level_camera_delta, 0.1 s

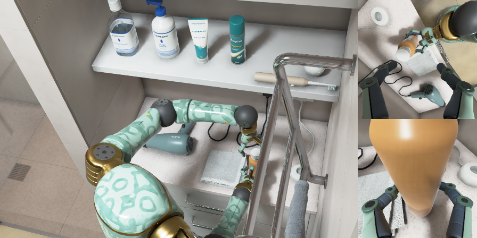R 91 1381 860, 34 40 85, 93 0 -37, 42, tips 0 -25 95, 0 28 95. L 73 1203 825, 7 100 1, -80 7 -59, 52, tips 0 31 96, 0 -31 96. Camera 1465, -10 77 63, 99 13 0

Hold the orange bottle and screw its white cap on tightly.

R505490497500498500485t500537480i500450464 L487458471501495493501t500500500i500500500
